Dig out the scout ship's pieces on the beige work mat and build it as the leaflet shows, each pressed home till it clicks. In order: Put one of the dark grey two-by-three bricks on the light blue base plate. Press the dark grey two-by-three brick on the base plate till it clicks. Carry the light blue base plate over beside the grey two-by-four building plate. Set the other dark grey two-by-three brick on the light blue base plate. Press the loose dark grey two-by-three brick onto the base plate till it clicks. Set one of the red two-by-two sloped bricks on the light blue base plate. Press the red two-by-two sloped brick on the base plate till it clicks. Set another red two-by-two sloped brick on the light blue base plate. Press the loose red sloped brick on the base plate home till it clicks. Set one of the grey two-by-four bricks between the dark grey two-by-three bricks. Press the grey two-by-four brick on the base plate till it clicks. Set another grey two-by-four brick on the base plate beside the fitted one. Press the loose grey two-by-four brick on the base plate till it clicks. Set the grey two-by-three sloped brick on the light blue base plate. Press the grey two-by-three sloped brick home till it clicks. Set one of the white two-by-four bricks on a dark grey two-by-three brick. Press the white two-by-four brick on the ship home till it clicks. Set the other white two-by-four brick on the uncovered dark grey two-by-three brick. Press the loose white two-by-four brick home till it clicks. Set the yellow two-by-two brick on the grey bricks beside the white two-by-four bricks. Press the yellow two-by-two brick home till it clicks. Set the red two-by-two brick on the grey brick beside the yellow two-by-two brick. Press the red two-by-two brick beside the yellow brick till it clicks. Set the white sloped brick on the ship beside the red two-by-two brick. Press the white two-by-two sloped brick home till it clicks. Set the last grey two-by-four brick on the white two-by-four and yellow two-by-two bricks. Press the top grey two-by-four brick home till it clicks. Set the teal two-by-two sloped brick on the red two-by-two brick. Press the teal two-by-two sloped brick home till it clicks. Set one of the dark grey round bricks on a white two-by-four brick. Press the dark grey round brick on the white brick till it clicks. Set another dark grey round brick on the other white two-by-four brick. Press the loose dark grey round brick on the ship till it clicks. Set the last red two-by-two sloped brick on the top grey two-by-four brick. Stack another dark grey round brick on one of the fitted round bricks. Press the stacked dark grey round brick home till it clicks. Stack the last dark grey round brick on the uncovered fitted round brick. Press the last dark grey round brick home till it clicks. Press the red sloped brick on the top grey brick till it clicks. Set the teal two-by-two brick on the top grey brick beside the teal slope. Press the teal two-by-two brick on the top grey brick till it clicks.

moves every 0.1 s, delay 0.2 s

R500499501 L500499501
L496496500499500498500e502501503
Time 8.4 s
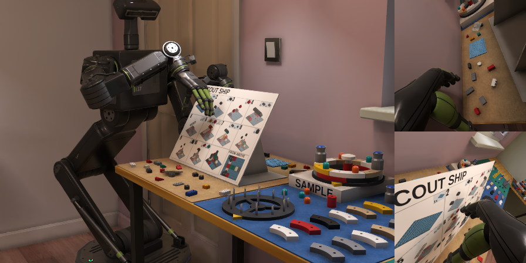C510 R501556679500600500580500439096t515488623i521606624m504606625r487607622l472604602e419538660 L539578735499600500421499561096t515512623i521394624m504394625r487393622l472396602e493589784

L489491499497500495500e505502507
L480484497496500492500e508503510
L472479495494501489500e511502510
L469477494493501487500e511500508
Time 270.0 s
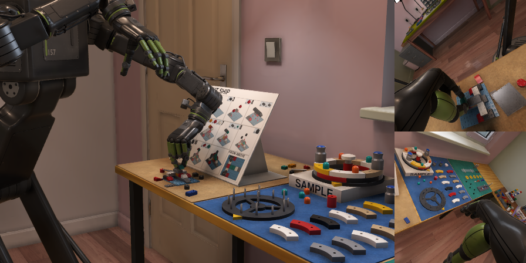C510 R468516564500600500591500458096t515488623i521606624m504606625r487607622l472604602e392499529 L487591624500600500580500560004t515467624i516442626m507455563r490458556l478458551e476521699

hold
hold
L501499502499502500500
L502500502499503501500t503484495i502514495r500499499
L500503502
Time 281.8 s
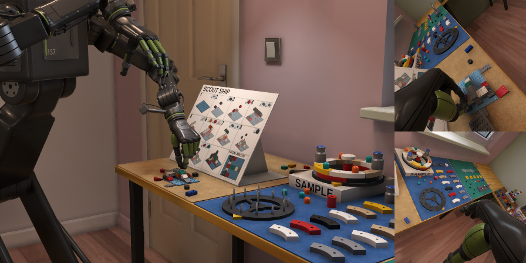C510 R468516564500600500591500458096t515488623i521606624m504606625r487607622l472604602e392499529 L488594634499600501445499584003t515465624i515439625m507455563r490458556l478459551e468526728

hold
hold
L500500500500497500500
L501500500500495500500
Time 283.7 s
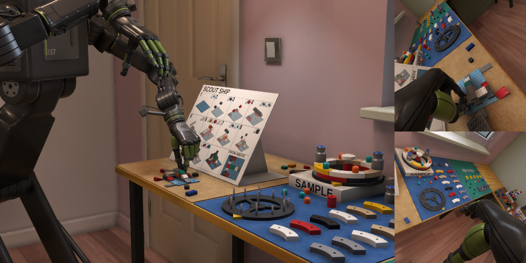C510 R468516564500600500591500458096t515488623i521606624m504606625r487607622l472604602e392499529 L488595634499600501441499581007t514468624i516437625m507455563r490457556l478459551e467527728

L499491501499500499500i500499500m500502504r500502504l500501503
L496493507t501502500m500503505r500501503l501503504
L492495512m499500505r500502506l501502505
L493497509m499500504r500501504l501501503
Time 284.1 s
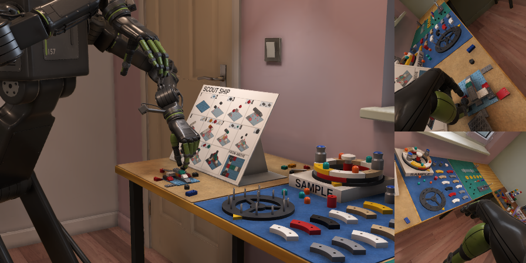C510 R468516564500600500591500458096t515488623i521606624m504606625r487607622l472604602e392499529 L488592634500600500441500581009t514470624i515436625m507456565r490458558l478459552e467525730

hold
Lm500500502r500500502l500500502
Lm500500502r500500502
Lm500500502r500500502
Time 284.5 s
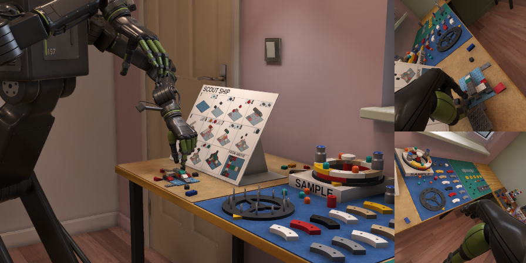C510 R468516565500600500591500458096t515488623i521606624m504606625r487607622l472604602e392499529 L486591637500600500441500581010t515471624i515435625m506457570r490460562l479461556e466524732

Lm500500502r500500502l501500502
L499500501m500500502r500500502
L498501501m500500502
L497505502m500499502
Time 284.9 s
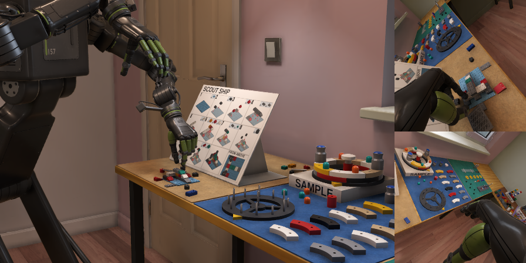C510 R468516564500600500591500458096t515488623i521606624m504606625r487607622l472604602e392499529 L486592637500600500441500581010t515471624i515435625m506457572r490460565l479461559e466525732

L496511505
L495515507t500500501
L495519509
L497520509
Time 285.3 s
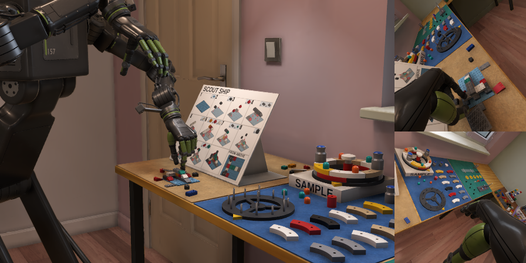C510 R468516564500600500591499458096t515488623i521606624m504606625r487607622l472604602e392498529 L486592637502600498442503581011t515471624i515435625m506456574r490460566l479461559e465525733

L500520508
L500515506
L498506503
L497499502i499497502
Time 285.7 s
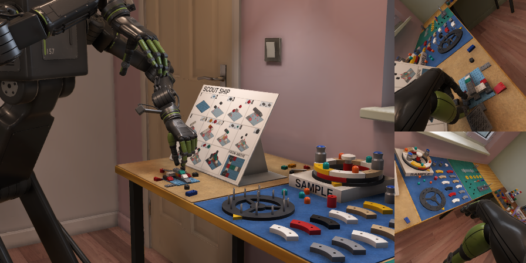C510 R468516564500600500591499458096t515488623i521606624m504606625r487607622l472604602e392499529 L487593637502600496442504581010t515471625i516437624m506456574r490460566l479461559e465526733

L497494501
L498493500
hold
L498497500i500501499
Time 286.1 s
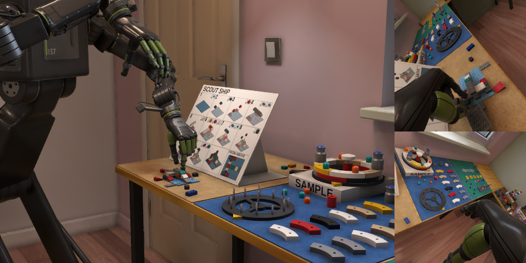C510 R469516564500600500591500458096t515488623i521606624m504606625r487607622l472604602e392499529 L486591637500600500441500581011t515471625i515434626m506456574r490460566l479461559e466525732

hold
hold
hold
L501496492500502500500t500501499i500499500
L503494482500505500500
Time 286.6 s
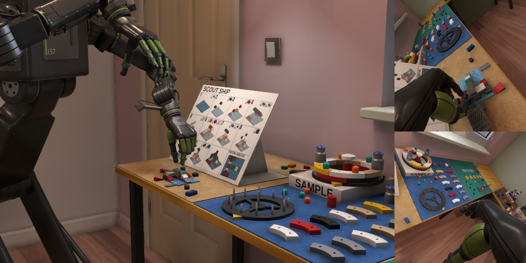C510 R468516564500600500591500458096t515488623i521606624m504606625r487607622l472604602e392498529 L486591637500600500441500581011t515471625i515435625m506456574r490460566l479461559e466525732

L504495470500508500500t500501500
L505497462500510500500e515498465
L505500459500511500500
L506503460500510500500
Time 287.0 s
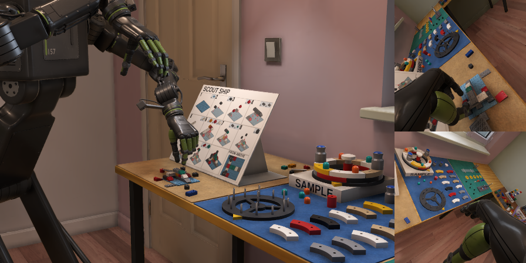C510 R468516565500600500591500458096t515488623i521606624m504606625r487607622l472604602e392499529 L488589627500600500449500586012t514472624i515434625m506456574r490460566l479461559e471524722

L506508461500510500500
L505512463500510499500
L504512471499508499500
L503509480499505500500
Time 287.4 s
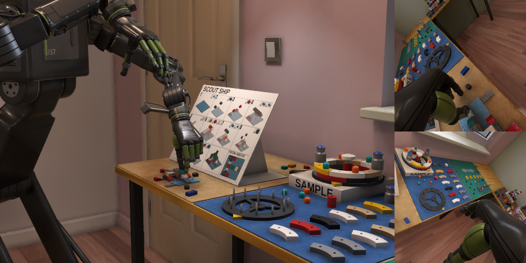C510 R468516564500600500591500458096t515488623i521606624m504606625r487607622l472604602e392499529 L491592610500600501463499593012t514472625i515434625m506456574r490460566l479461559e474525704

L501504491500503500500
L500500498
hold
L499499501
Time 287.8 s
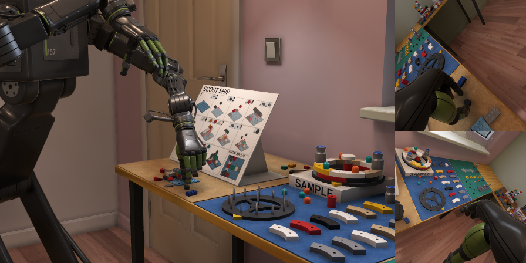C510 R468516564500600500591500458096t515488623i521606624m504606625r487607622l472604602e392499529 L492596602500600501470499595012t514472625i515434625m506456574r490460566l479461559e474525698

L499500501
L499506501499499500500
L500512502
L500512502500499500500
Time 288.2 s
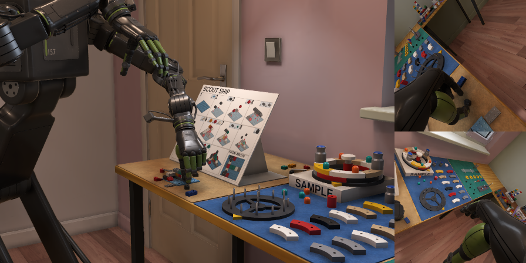C510 R468516564500600500591500458096t515488623i521606624m504606625r487607622l472604602e392499529 L492596602500600500470500595012t514472625i515434625m506456574r490460566l479461559e474526698

L499508501
L499503501
hold
hold
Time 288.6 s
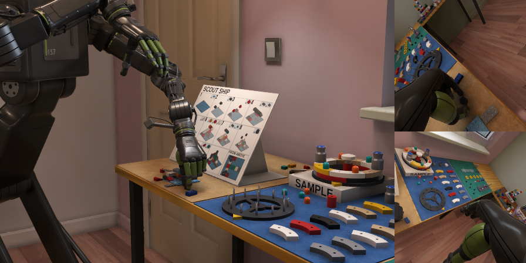C510 R468516564500600500591500458096t515488623i521606624m504606625r487607622l472604602e392499529 L492601602500600500468500595013t514473625i515434625m506456574r490460566l479461559e473528697

Lt501494500i500504500
hold
Li500504500
Lt500492499i500504500
Li500504500
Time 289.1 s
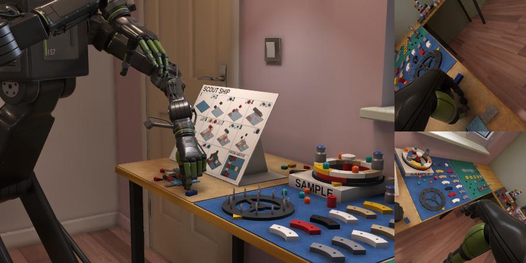C510 R468516564500600500591500458096t515488623i521606624m504606625r487607622l472604602e392499529 L492600603500600500468500595009t515470625i515438625m506456574r490460566l479461559e473528697

Lt500493499i500505500
Lt501496499i501503499
Lt501490497i501508497m500500498r500500498l500499498
Lt502484495i502512495m500500497r500500497l500500497
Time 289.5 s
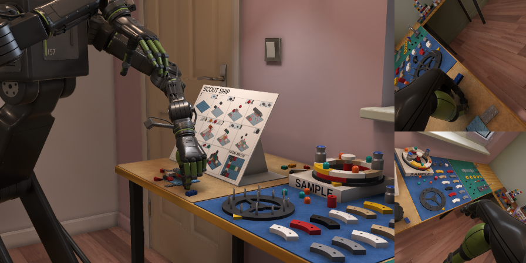C510 R468516564500600500591500458096t515488623i521606624m504606625r487607622l472604602e392499529 L492600602500600500468500595005t515468625i515440626m506456574r490460566l479461559e473528697

Li502513495m500500497l501500497
Lt502484495m500500497r500500497l501500497
Lm500500497r500500497
Lm500500497l500500498
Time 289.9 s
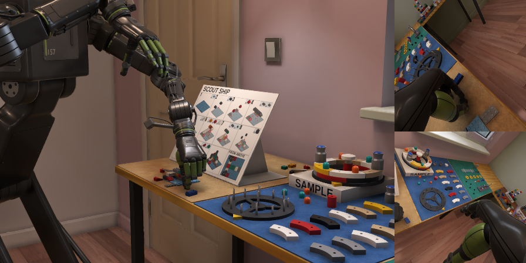C510 R468516564500600500591500458096t515488623i521606624m504606625r487607622l472604602e392499529 L492601602500600500468500595003t515467625i516441625m506456572r490460563l479461557e473528697

Lm500500497r500500497l500500498
hold
L499500501m500500497r500499497l500499498
L499494501
L499487502
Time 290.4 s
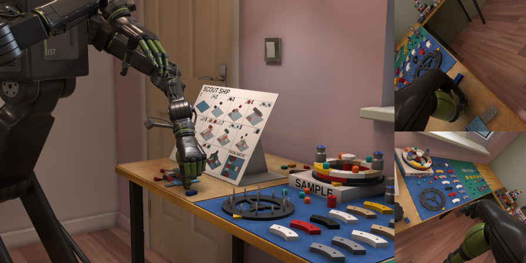C510 R468516564500600500591500458096t515488623i521606624m504606625r487607622l472604602e392499529 L492601603500600500468500595003t515467625i516441625m507456568r490460559l479461553e473528697

L497483507499497500500m500500497r500499498l500499499
L492483515500494500500e503495518
L485482526500491500500
L481481535500488500500m500499499r499499499l500499499
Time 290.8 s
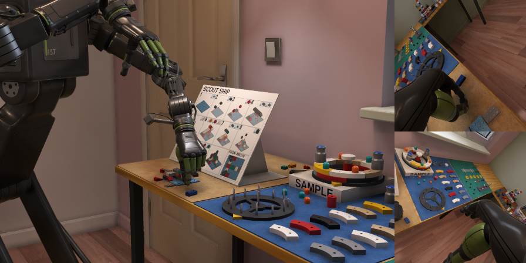C510 R468516564500600500591500458096t515488623i521606624m504606625r487607622l472604602e392499529 L491596604500600500466500594003t515466625i516441625m507456564r490458557l478459552e474526702

L479488540500485500500
L479495539500485500500
L482502532500488500500
L487505523500492500500
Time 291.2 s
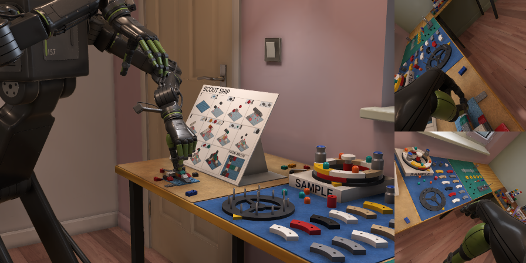C510 R468516564500600500591500458096t515488623i521606624m504606625r487607622l472604602e392499529 L483590619500600500448500586004t515466625i516441625m507455563r490457556l478458551e470528718

L493504511500496500500
hold
L499499500
hold
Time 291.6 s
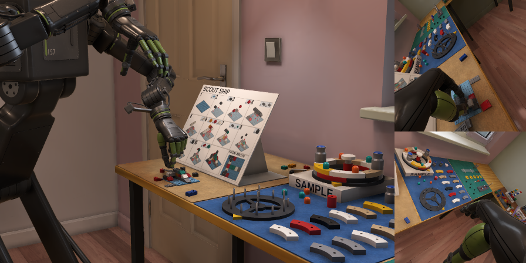C510 R468516564500600500591500458096t515488623i521606624m504606625r487607622l472604602e392499529 L479591627500600499440501580004t515466625i516441625m507455563r490457556l478458551e467530723

L499500501501500500500
L499503501
L499506500501500500500
L499506500
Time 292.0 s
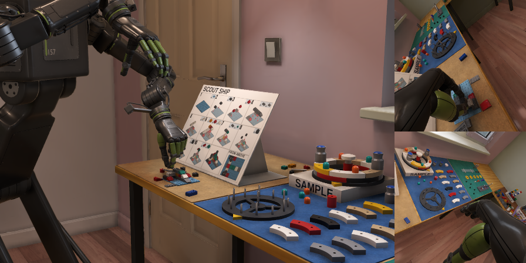C510 R468516564500600500591500458096t515488623i521606624m504606625r487607622l472604602e392499529 L479592627500600500440500580004t515466625i516441625m507455563r490457556l478458551e467530723

L499505501
L499503501
L499502501
L499501501
